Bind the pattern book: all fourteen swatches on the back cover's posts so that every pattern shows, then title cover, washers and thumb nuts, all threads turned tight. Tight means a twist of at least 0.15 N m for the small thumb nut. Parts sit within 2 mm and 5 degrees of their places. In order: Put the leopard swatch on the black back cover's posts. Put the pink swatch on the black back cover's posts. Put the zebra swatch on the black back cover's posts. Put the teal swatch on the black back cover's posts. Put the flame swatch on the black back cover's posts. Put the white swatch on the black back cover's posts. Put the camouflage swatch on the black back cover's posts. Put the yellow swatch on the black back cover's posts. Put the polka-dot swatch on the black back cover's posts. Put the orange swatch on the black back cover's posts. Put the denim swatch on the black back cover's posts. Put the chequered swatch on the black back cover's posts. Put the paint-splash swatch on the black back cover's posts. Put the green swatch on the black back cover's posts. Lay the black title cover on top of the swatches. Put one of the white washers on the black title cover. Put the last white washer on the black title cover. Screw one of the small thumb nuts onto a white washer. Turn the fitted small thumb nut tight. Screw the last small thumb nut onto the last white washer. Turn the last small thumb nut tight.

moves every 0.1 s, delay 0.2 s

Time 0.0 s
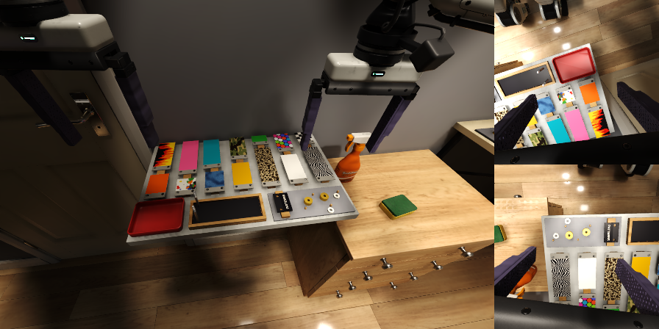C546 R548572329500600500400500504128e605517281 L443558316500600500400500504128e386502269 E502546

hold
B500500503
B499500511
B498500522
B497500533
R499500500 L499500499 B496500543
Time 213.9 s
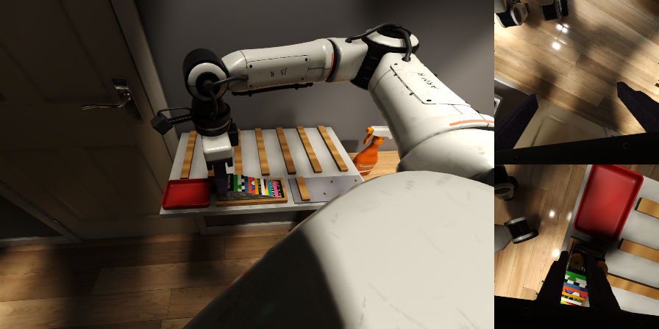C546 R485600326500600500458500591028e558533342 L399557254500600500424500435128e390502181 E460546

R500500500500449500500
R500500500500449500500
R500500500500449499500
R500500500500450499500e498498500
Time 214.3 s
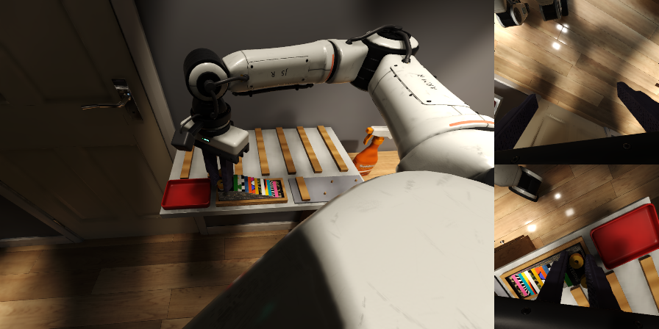C546 R485601326500600500406500534028e558534342 L399557254500600500424500435128e390502181 E460546

R500500500500450500500
R500500500500449500500
R500500500500449500500
R500500500500449500500
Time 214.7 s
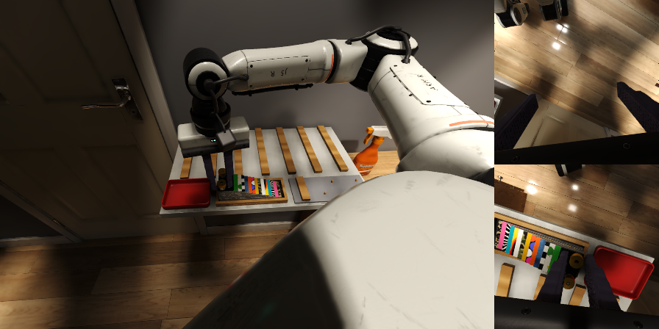C546 R485600326500600500409500457028e558534342 L399557254500600500424500435128e390502181 E460546

R500500500500449500500
R500500500500452500500e500500500
R500500500500469500500
hold
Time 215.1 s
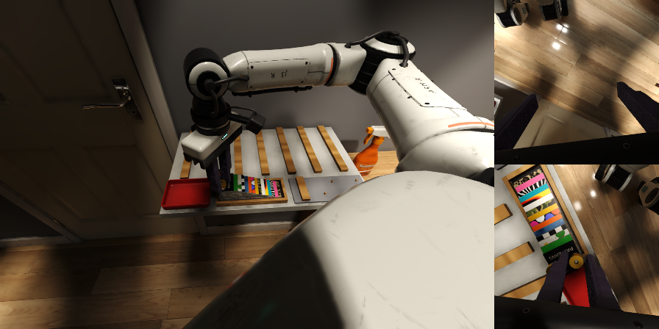C546 R485600326500600500465500406028e558535342 L399557254500600500424500435128e390502181 E460546

hold
R500500500500500500481
hold
hold
hold
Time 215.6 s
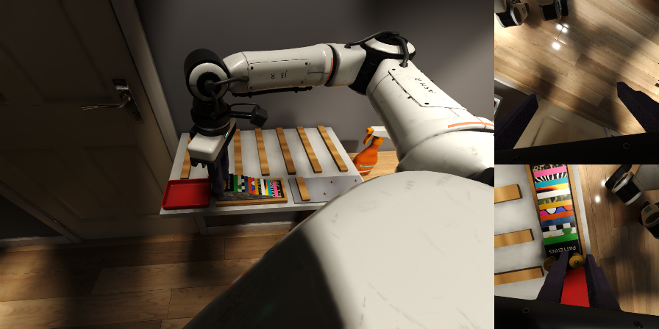C546 R485601326500600500474500403020e558535342 L399557254500600500424500435128e390502181 E460546

R500500500500503500500
R500500500500520500500
R500500500500540500500
R500500500500549500500e498496499
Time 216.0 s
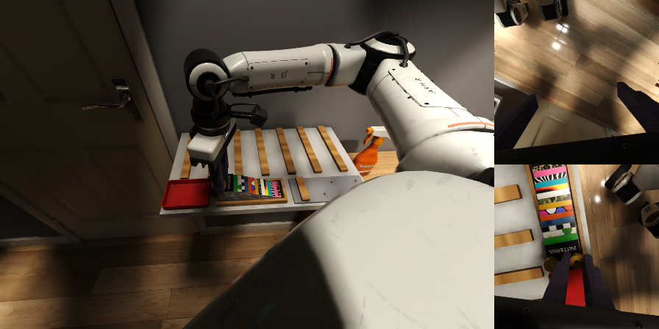C546 R485601326500600500468500405020e558535342 L399557254500600500424500435128e390502181 E460546

R500500500500550500500
R500500500500550500500
R500500500500551500500
R500500500500551500500
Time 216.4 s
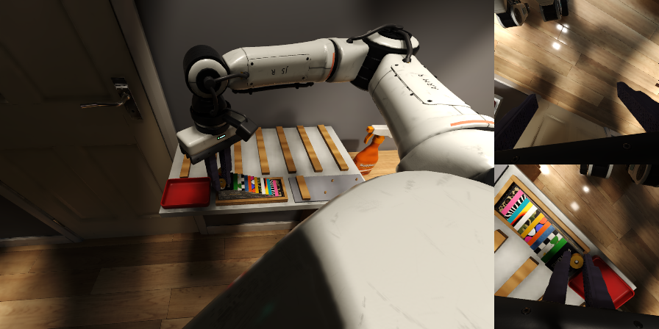C546 R485599326500600500408500460020e558533342 L399556254500600500424500435128e390502181 E460546

R500500500500551500500e499496500
R500500500500551500500
R500500500500551500500
R500500500500551500500
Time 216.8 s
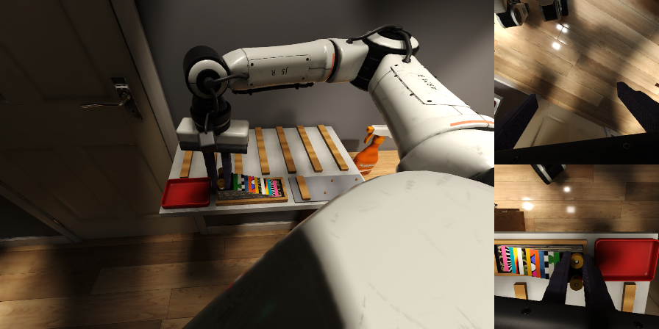C546 R485601326500600500404500528020e558533342 L399557254500600500424500435128e390502181 E460546

R500500500500551500500e501498500
R500500500500551500500
R500500500500551500500
R500500500500551500500e501497500
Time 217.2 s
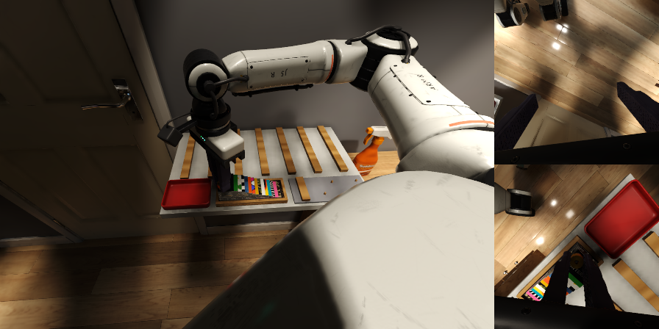C546 R485600326500600500461500592020e558533342 L399557254500600500424500435128e390502181 E460546

R500500500500550500500
R500500500500550500500
R500500500500551500500
R500500500500551500500e502496500
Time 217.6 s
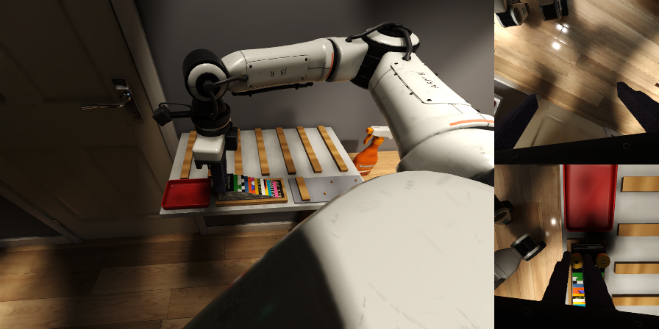C546 R485601326500600500527500596020e558532342 L399557254500600500424500435128e390502181 E460546

R500500500500551501500
R500500500500551501500
R500500500500551500500
R500500500500551500500e499495499
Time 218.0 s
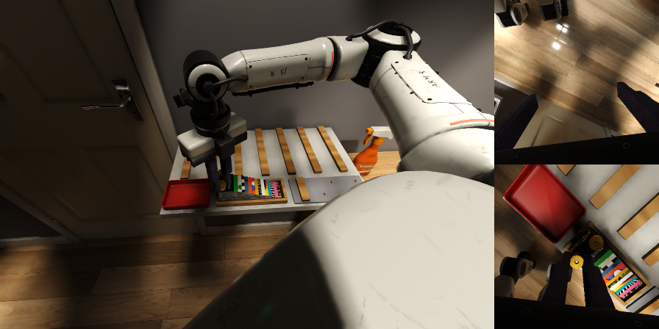C546 R485601326500600500588500548020e558532342 L399557254500600500424500435128e390502181 E460546

R500500500500551500500
R500500500500551500500
R500500500500551500500
R500500500500551500500
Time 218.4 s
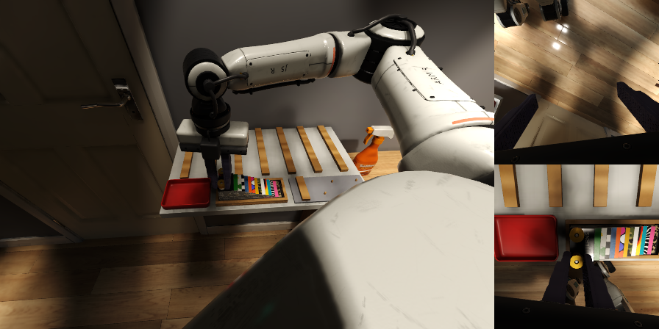C546 R485600326500600500596500472020e558530342 L399557254500600500424500435128e390502181 E460546

R500500500500548500500
R500500500500531500500
R500500500500511500500
hold
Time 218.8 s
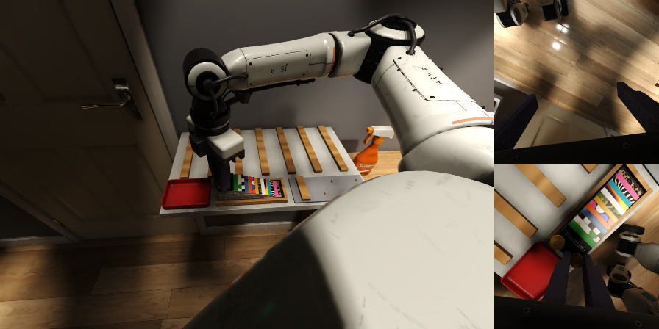C546 R485600326500600500553500415020e558530342 L399557254500600500424500435128e390502181 E460546

hold
R500500500500500500510
R500500500500500500508
hold
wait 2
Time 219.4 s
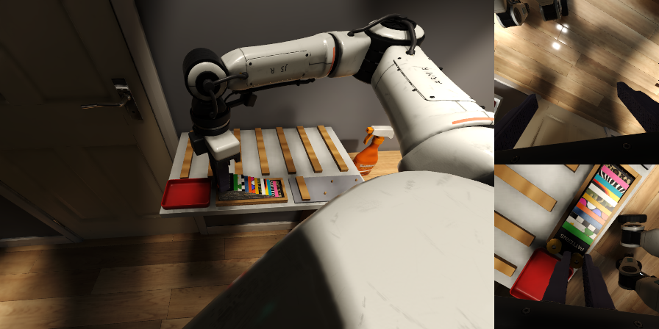C546 R485600326500600500549500413029e558530342 L399557254500600500424500435128e390502181 E460546

hold
R500500500500490500500e501497500
R500500500500470500500
R500500500500455500500
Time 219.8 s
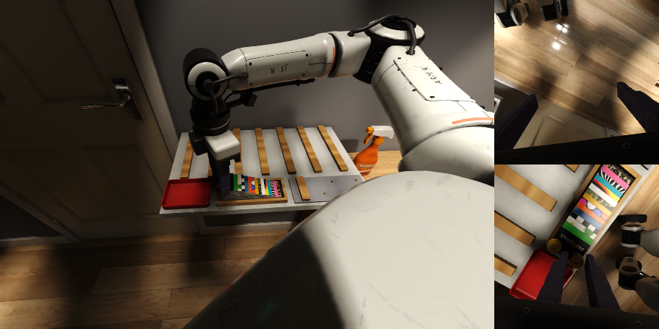C546 R485601326500600500560500420028e558530342 L399557254500600500424500435128e390502181 E460546

R500500500500450500500
R500500500500449500500
R500500500500449500500e500501500
R500500501500449500500
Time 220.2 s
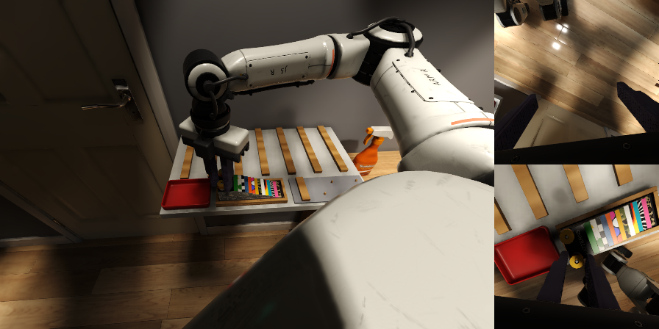C546 R485601326500600500597500475028e558531342 L399557254500600500424500435128e390502181 E460546

R500500500500449500500
R500500500500449500500e501500500
R500500500500449500500
R500500500500450500500
